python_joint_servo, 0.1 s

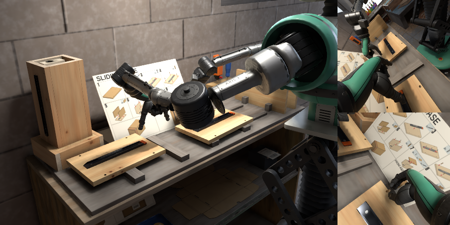R joints 78 14 -94 82 50 -61 61, 518 80 926, -9 1 -100, 95 31 -8, 13, tips 15 33 124, 24 61 125, 6 61 125, -10 41 65, -22 39 59. L joints 51 54 -44 77 102 -91 -85, 472 300 971, 0 0 -100, 16 99 0, 72, tips 15 13 123, 15 -106 124, 6 -44 74, -10 -40 66, -21 -39 59. Torso joints 341. Base. Camera -309 1041 1454, 64 -67 -38, -73 -68 -3
right.servo_j([1.358, 0.237, -1.643, 1.425, 0.870, -1.062, 1.069])
right.gripper.move(0.013)
right.move_thumb(0.015, 0.033, 0.124)
right.move_index(0.024, 0.061, 0.125)
right.move_middle(0.006, 0.061, 0.125)
right.move_ring(-0.010, 0.041, 0.065)
right.move_little(-0.022, 0.039, 0.059)
left.servo_j([0.886, 0.941, -0.767, 1.342, 1.785, -1.595, -1.485])
left.gripper.move(0.072)
left.move_thumb(0.015, 0.013, 0.123)
left.move_index(0.015, -0.106, 0.124)
left.move_middle(0.006, -0.044, 0.074)
left.move_ring(-0.010, -0.040, 0.066)
left.move_little(-0.021, -0.039, 0.059)
torso.move(0.341)
base.move(0.000, 0.000, 0.000)

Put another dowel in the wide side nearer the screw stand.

right.servo_j([1.366, 0.320, -1.635, 1.515, 0.848, -1.092, 1.105])
right.gripper.move(0.014)
right.move_index(0.024, 0.061, 0.126)
right.move_little(-0.021, 0.039, 0.059)
left.servo_j([0.886, 0.942, -0.767, 1.344, 1.785, -1.594, -1.484])
left.move_middle(0.006, -0.043, 0.074)
